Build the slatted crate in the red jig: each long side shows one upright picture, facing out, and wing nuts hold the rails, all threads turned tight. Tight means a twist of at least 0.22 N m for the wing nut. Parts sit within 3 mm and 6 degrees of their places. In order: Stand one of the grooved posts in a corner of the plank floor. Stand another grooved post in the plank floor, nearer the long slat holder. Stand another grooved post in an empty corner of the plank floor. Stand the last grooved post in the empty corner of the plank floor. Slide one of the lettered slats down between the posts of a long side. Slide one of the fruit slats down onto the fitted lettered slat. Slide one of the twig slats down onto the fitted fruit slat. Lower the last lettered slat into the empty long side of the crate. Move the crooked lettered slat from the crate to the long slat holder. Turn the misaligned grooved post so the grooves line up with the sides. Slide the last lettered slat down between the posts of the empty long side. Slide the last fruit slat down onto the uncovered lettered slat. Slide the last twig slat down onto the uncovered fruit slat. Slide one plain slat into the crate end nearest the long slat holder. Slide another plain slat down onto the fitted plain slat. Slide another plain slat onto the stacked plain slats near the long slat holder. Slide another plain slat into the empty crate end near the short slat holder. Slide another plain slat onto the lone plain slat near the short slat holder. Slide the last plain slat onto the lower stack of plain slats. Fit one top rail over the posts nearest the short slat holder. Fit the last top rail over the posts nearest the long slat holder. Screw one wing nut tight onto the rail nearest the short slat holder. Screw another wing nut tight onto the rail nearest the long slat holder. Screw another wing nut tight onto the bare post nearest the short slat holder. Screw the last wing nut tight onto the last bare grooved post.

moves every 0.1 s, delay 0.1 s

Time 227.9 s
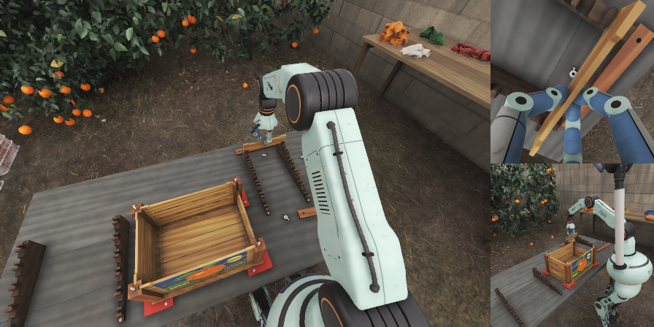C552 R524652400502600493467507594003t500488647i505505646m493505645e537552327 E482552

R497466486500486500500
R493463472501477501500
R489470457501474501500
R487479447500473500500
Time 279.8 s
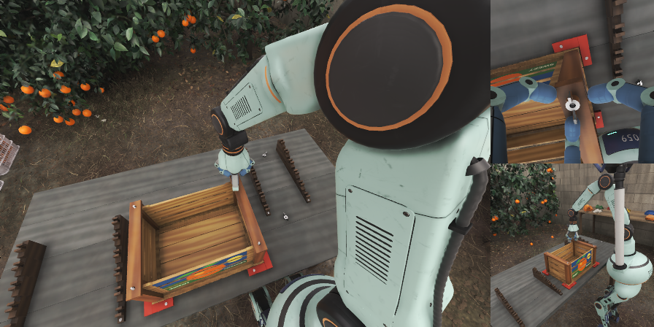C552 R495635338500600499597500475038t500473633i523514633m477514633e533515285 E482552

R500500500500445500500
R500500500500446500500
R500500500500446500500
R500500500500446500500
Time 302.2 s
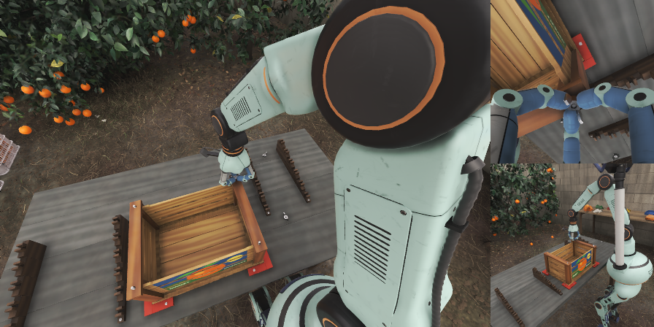C552 R495636338500600499574500567009t500489633i512507632m489506631e533516285 E482552

R500500501500512500500
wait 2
Rt500515488i481489484m519491485
Rt500505497i492496496m507496496
Rt500499500i501500500m499500500
Rt500497500i503502500m497502500
Rt500495500i504503500m495503500
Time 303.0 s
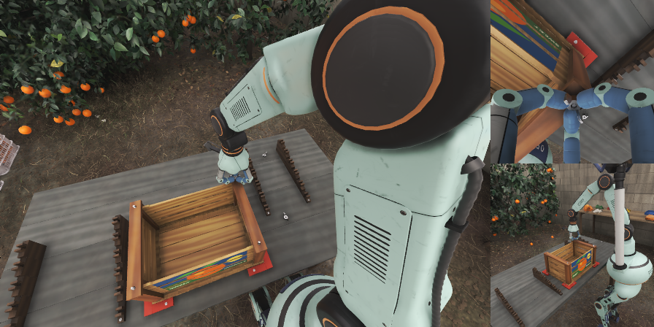C552 R495636338501600499586500551010t500488633i513507632m489506632e533516285 E482552

R500500501t500484500i512507500m487508500
Rt500482500i510506500m489507501
R500500501t500484499i506503500m493505501
Rt500495499
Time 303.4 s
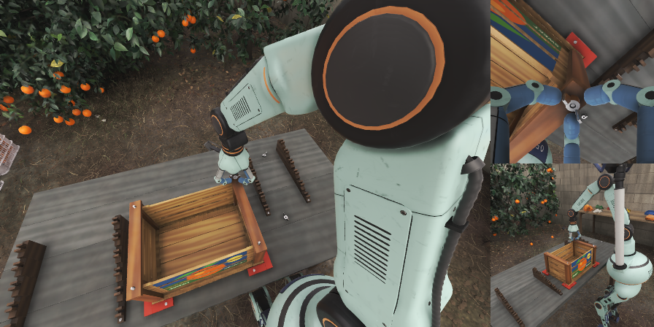C552 R495636338500600499586500551038t500472633i523513632m477513632e533516285 E482552

Rt500503499
Rt500505500
hold
hold
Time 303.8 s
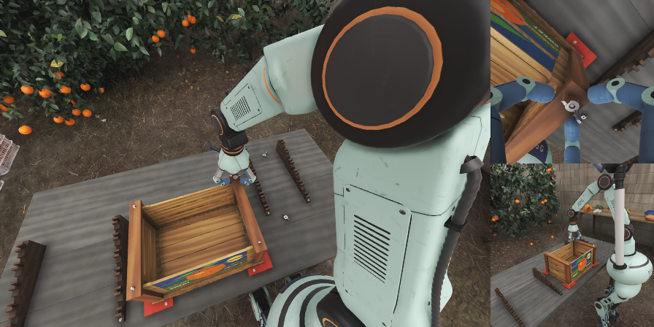C552 R495636338500600499586500551038t500472632i523513632m477514632e533516285 E482552

hold
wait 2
R500500500500496500500
R500500500500478500500
R500500500500458500500
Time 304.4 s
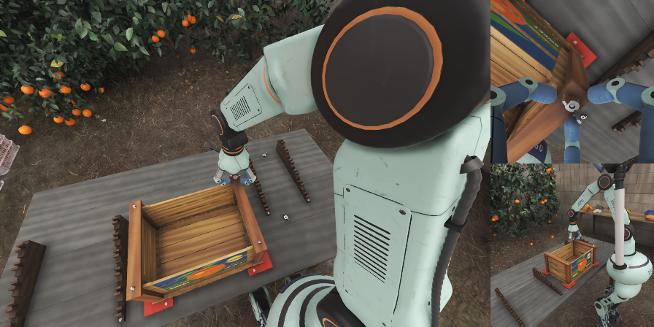C552 R495636338500600499585500553038t500473633i523513632m477514632e533516285 E482552

R500500500500448500500
R500500500500445500500
R500500500500446500500
R500500500500445500500
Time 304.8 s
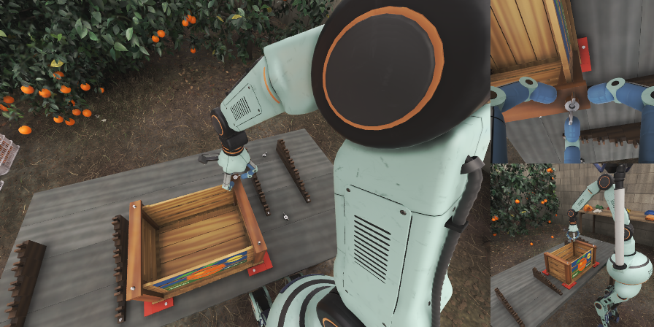C552 R495636338500600500520500598038t500473633i523513632m477514632e533516285 E482552

R500500500500445500500
R500500500500446500500
R500500500500446500500
R500500500500446499500
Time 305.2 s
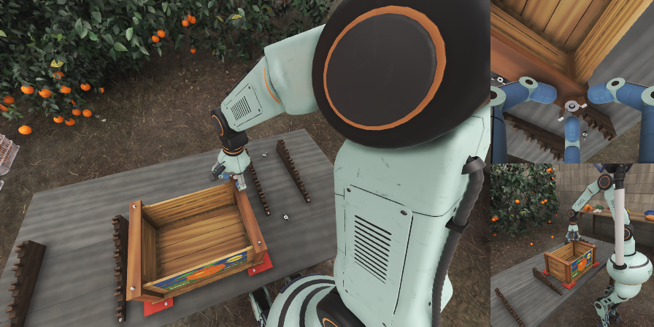C552 R495636338500600500451500587038t500473633i523513632m477514632e533516285 E482552

R500500500500446499500
R500500500500446500500
R500500500500446500500
R500500500500446500500
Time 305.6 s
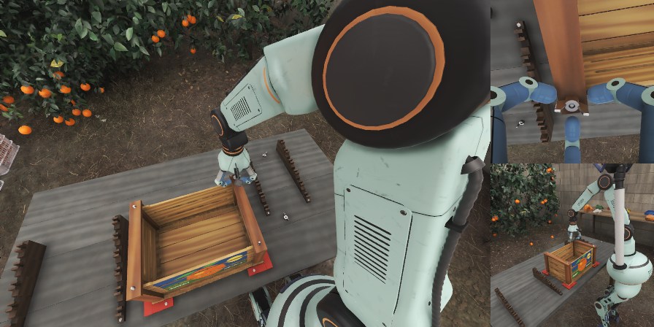C552 R495636338500600500403500524038t500473633i523513632m477514632e533516285 E482552

R500500500500446500500
R500500500500446499500
R500500500500446499500
R500500500500446500500
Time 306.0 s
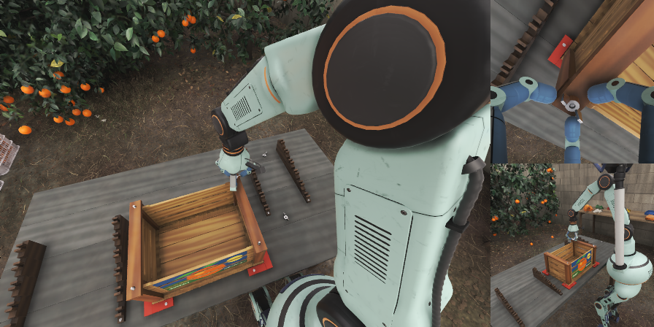C552 R495636338500600500416500446038t500473633i523513632m477514632e533516285 E482552

R500500500500447500500
R500500500500445500500
R500500500500445500500
R500500500500449500500
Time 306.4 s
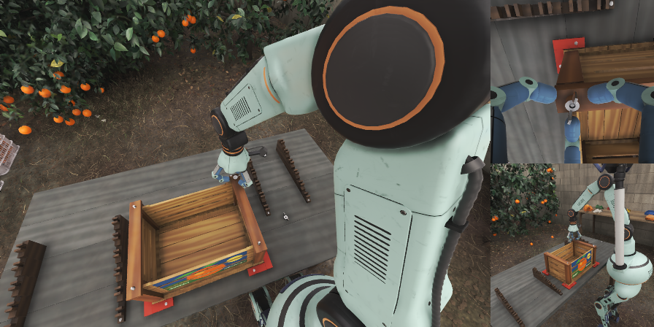C552 R495636338500600499482500402038t500473633i523513632m477514632e533516285 E482552

R500500500500468500500
hold
hold
R500500500500500500500
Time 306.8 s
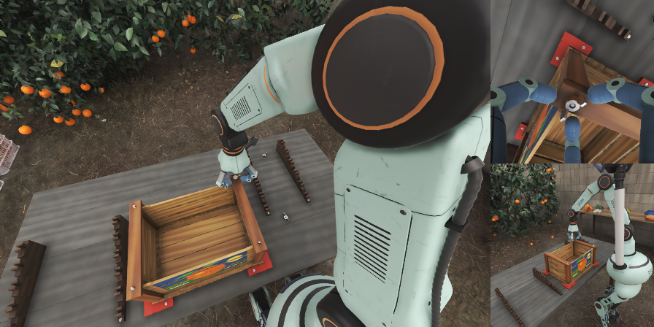C552 R495636338500600499530499405038t500473633i523513632m477514632e533516285 E482552

hold
Rt500504500i496498500m504497500
R500500500500502500500
R500500500500504500500t500504500
R500500500500505500500t500503500i496498500m504498500
R500500500500504500500t500503500i500500501m504498500
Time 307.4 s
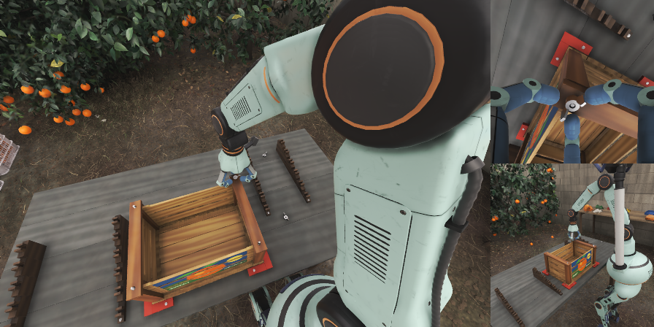C552 R495636338500600499528499404030t500477633i520512632m480511632e533516285 E482552

R500500500500502500500t500503500i501500500m504498500
Rt500504500m504498500
Rt500504500m504498500
R500500500500504500500t500504500m504498500
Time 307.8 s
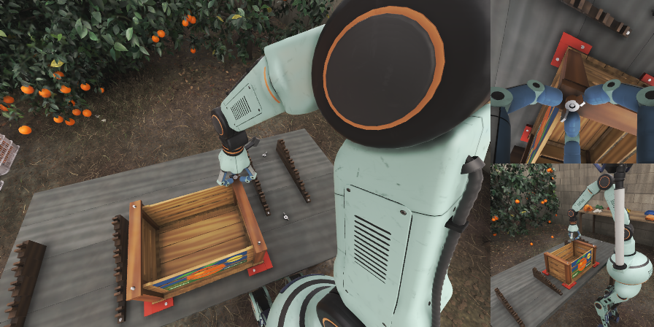C552 R495636338500600499524499403025t500480633i520511633m484509632e533516285 E482552

R500500500500522500500t500504500m504498500
R500500500500542500500t500504500m504497500
R500500500500551500500t500504500m500499500
R500500500500552500500t500500499i499500500m501498499
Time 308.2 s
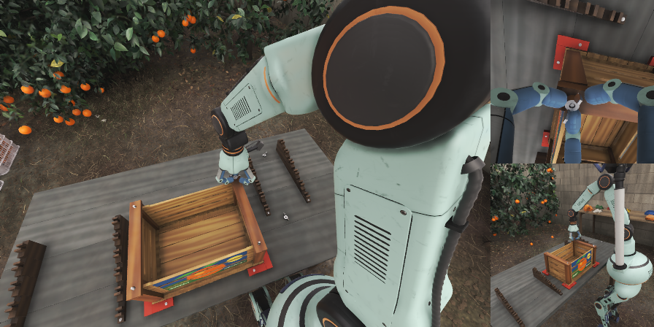C552 R495636338500600499492499400019t500485633i521511633m488508633e533516285 E482552

R501500500500553500500t500507495i489494494m510492492
R501500501500553500500t500514489i480489486m518486483
R500500501500553500500t500519485i476486479m523482475
R501500500500552500500t500517486i484491486m519482478
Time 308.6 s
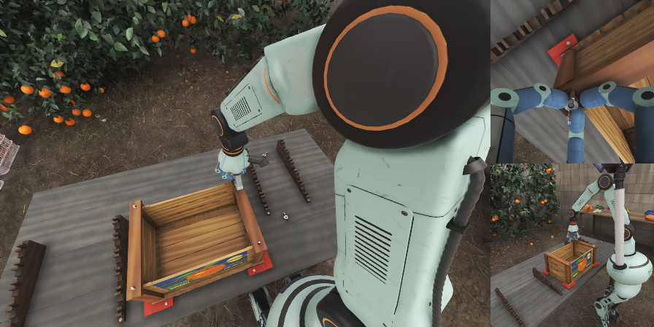C552 R495636338500600500417500444010t500487632i512507628m494511631e533516285 E482552

R501499500500552500500t500519485i482490486m520481477
R500499500499553500500t500519486
R500499499500553501500t500519485
R500500499500554501500i480492484m516479478
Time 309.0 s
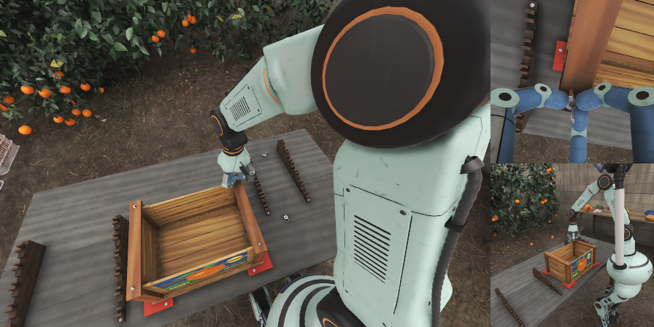C552 R495636338501600499402501518011t500487633i513505629m497512631e533516285 E482552

R499500499500553501500
R499500499500549500500m514478479
R499500499500532500500
R499500500501512501500t500520483m507479486
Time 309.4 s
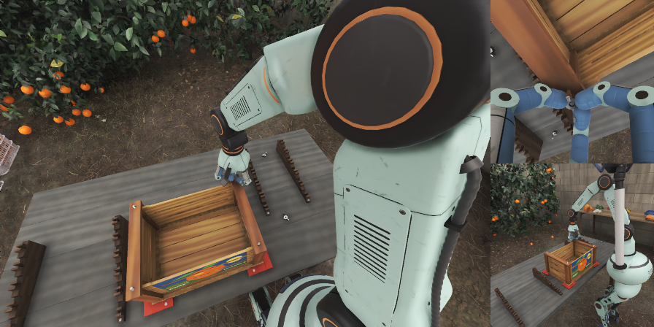C552 R495636338501600499438502578009t500487633i513504628m503510627e532516285 E482552

Rt500518486i484494488m508484487
R500500501500501501500t500519484i482493486m510482484
hold
hold
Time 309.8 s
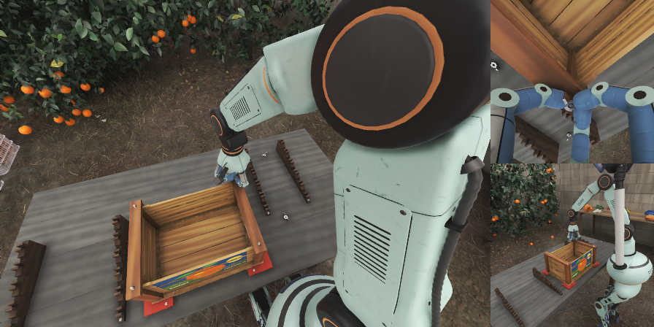C552 R495636338501600499441501581009t500487633i512503628m503511627e532516285 E482552

Rt500515488i486495489m510487487
Rt500505497i495498497m503495497
Rt500499500i501500500m499500500
Rt500496500i502501500m497500500
Rt500495499i504503500m494501500
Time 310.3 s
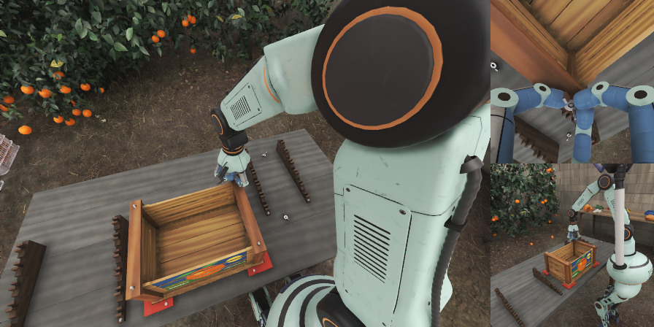C552 R495636338500600499442501581012t500485633i513503628m504513627e533516285 E482552

Rt500494499i504505502m482501503
Rt500495500i502504504m479502505
Rt500496500i501504503m476498505
Ri501502502m480497504
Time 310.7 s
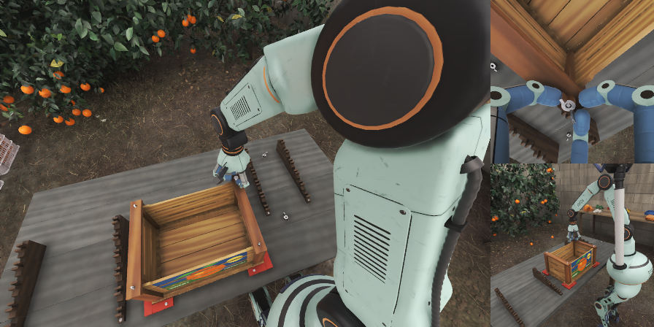C552 R495636338500600499442501581024t500478632i517508631m487516630e533516285 E482552

Rt500499500i501502501m485495503
Rt500502500m497497501
Rm506498500
R500500500m508499500
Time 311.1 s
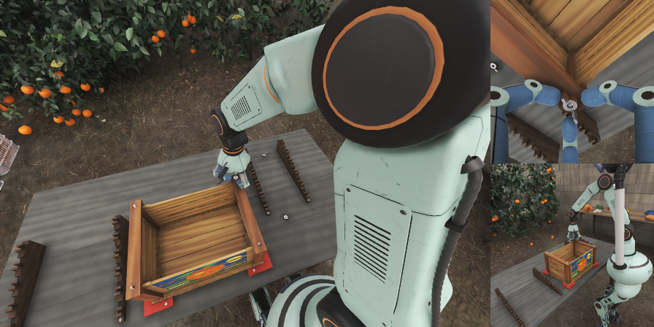C552 R495636338500600499442501582029t500479632i517510632m476511633e533516285 E482552

R500498500t500497501i504502501m503501500
R500487500
R502478503t500497500
R509484517500499500500i501501500
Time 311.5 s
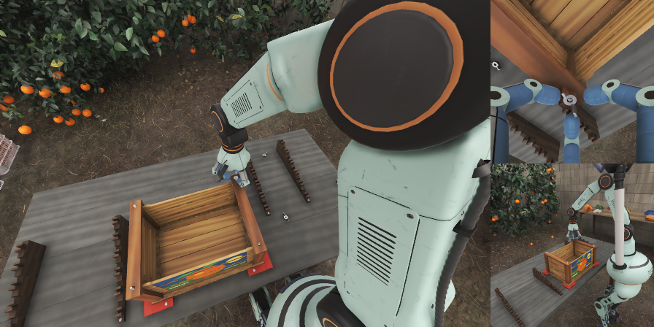C552 R495632338500600499442501582031t500477633i520511633m479511633e534515284 E482552

R517496533
R522509545500498499500
R524518550
R526521552501498500500
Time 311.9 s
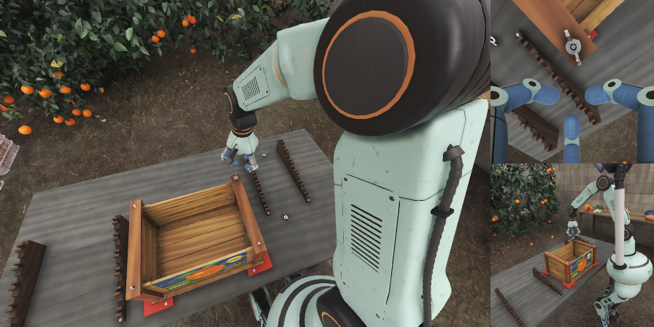C552 R504633356500600499440501580032t500476632i520512633m479512633e534520293 E482552

R526521552501498500500
R527522552501498500500
R525522551501498500500
R525523551501498500500
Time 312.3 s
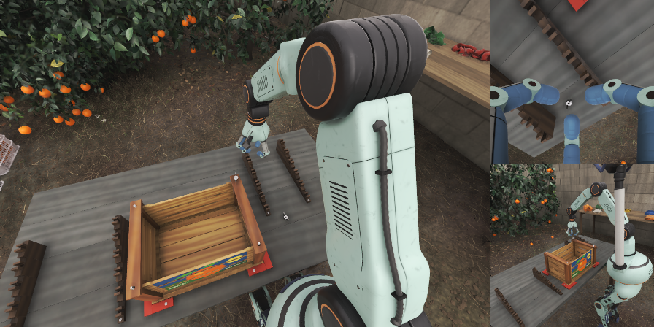C552 R514641376500600499438501579032t500476632i520512633m479512633e535528306 E482552

R525526550
R522533544501498500500
R518542538501498500500
R512546525501498499500
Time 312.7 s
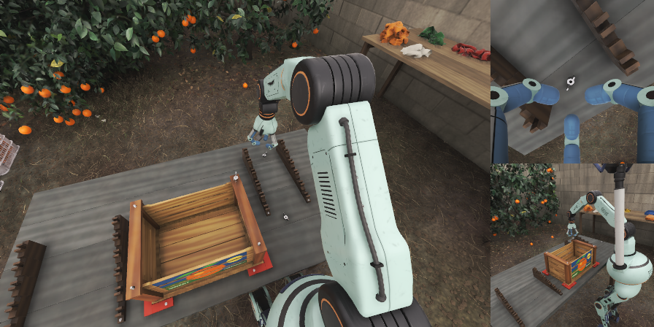C552 R524654396500600498436501577032t500476632i520512633m479512633e537544322 E482552

R507546514501498499500
R503537506
R500524502
R499511500
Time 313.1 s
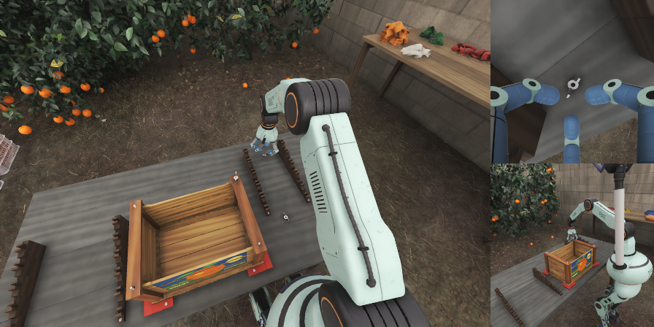C552 R526672402500600499434501575032t500476632i520512633m479512633e538560332 E482552

hold
R500501500
hold
R500501500
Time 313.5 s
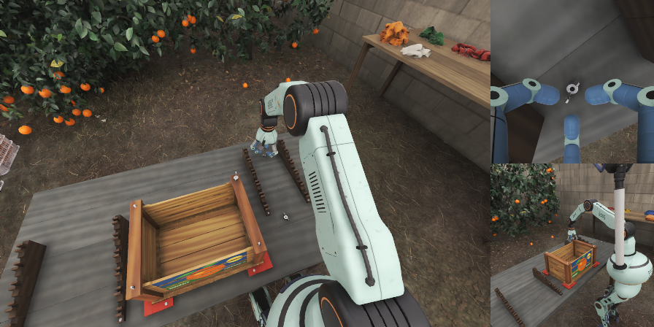C552 R526673402500600499434501575032t500476632i520512633m479512633e538560332 E482552

R500506500500499501500
R500512500500498501500
R500514500
R499512500500499500500
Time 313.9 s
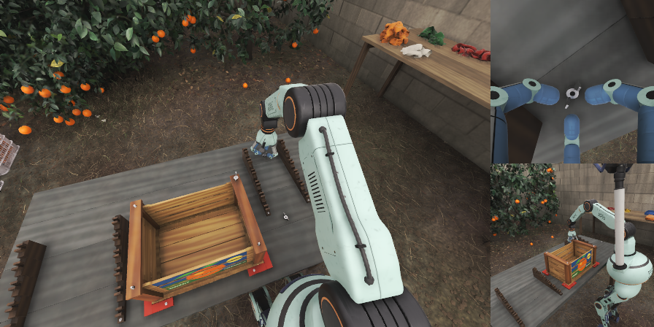C552 R526677402500600499433500574032t500476632i520512633m479512633e538563333 E482552

R499511500
R500509500
R500506500
hold
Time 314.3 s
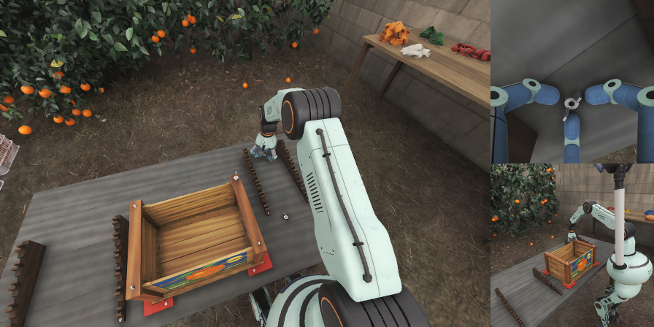C552 R526681402500600499433500574032t500476632i520512633m479512633e538565334 E482552

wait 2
Rt500505500i496498500m505498500
hold
Rt500505500i496498500m505498500
Rt500504500i496497500m505497500
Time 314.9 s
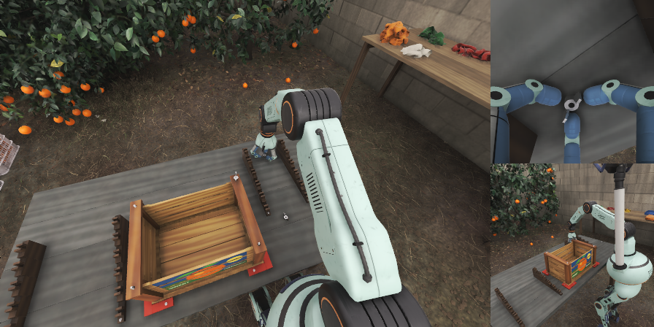C552 R526681402500600499433500574024t500480632i518510633m483510633e538565334 E482552

Ri496497500m505497500
Rt500503500i496497500m505497500
Rt500504500i495498500m505497499
Rt500504500i495498500m505497499
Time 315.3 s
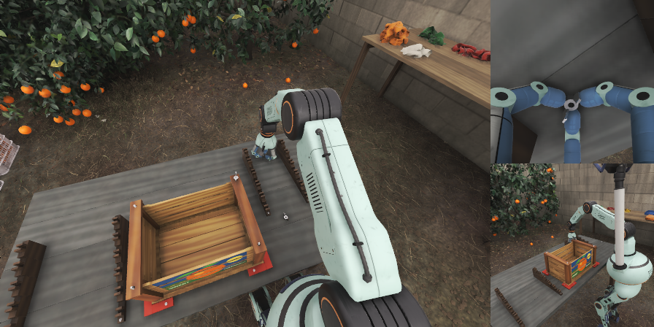C552 R526681402500600499433500574016t500483633i514508633m487508633e538565334 E482552

Rt500499500i495497500m501499500
Rt500501499i499498499m502499499
Rt500503497i496497496m504497496
Rt500506496i494497494m507496494
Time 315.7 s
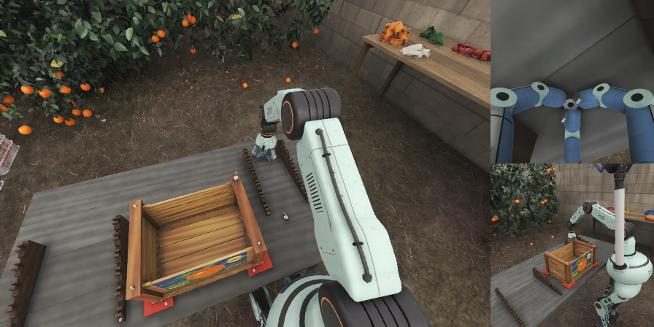C552 R526681402500600499433500574012t500484633i511507634m489507634e538565334 E482552

Rt500505497i495497496m505497496
Rt500504498
hold
hold
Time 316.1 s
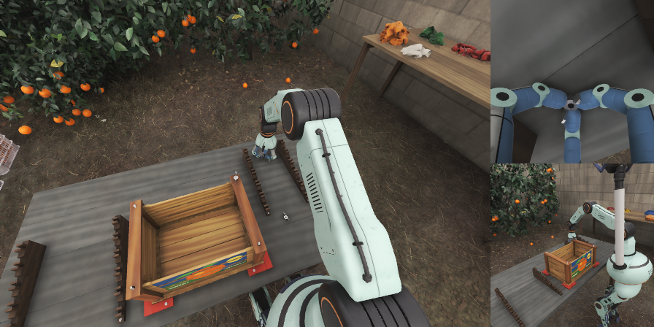C552 R526681402500600499433500574010t500485632i511507632m490506632e538565334 E482552

R500485500
R500469500t500504498m505497497
R500456500
R500452499m505496497
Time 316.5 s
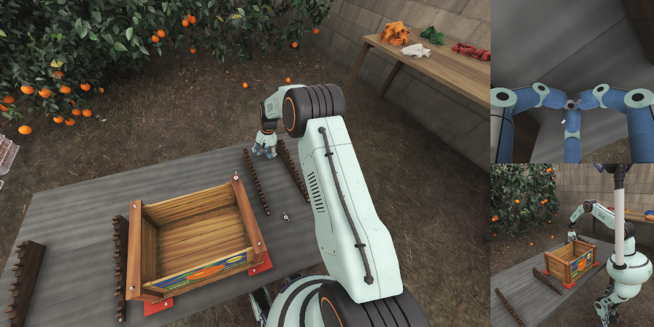C552 R526675402500600499433500574011t500485632i511507632m490506632e538561333 E482552

R500460500t500505497i495496496
R500475500m506496496
R500488500i494495496
R500496500
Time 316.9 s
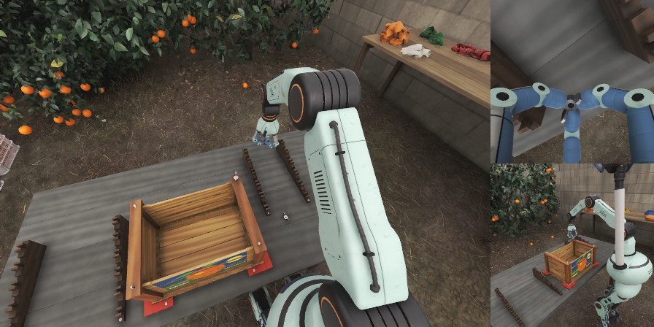C552 R526658402500600499433500574010t500485632i511506632m490506632e539552328 E482552

hold
hold
hold
hold
B497502500
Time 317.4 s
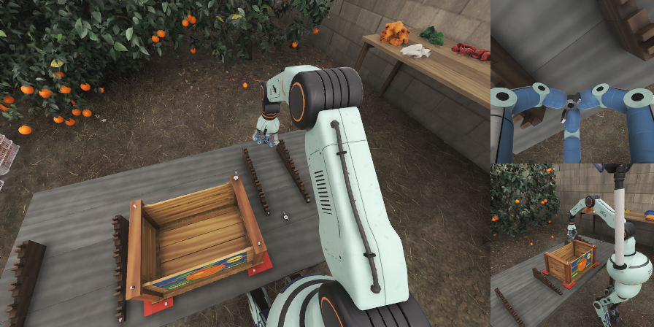C552 R526657402500600499433500574010t500485632i511506632m490506632e539552328 E482552

B487507500
B474515499
B462523499
B455528499
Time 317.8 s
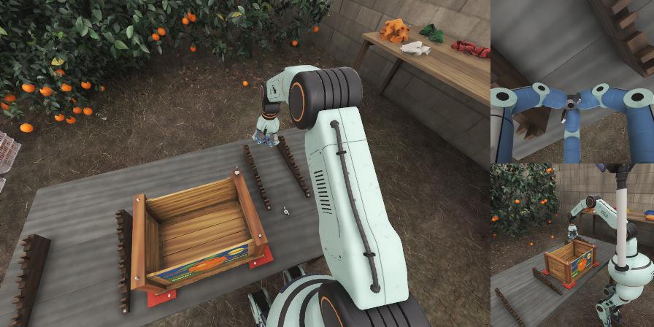C552 R526658401500600499433501574010t500485632i511506632m490506632e539552329 E482552

B452529499
B454527499
B461523499
B471518500
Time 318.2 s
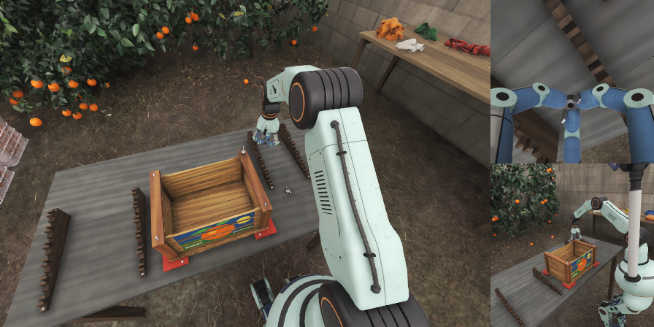C551 R526657402500600499433500574010t500485632i511506632m490506632e539552329 E482552

B485510500
hold
hold
hold
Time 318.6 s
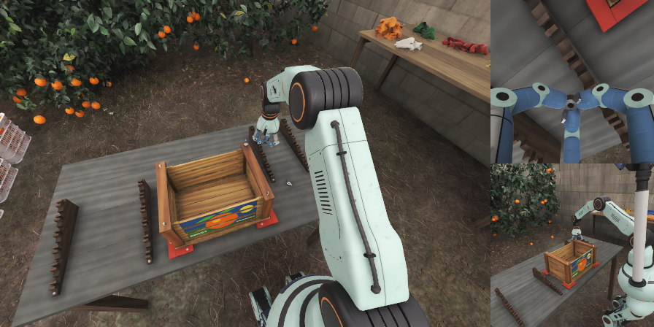C552 R526657402500600499433500574010t500485632i511506632m490506632e539552327 E482552

hold
hold
hold
hold
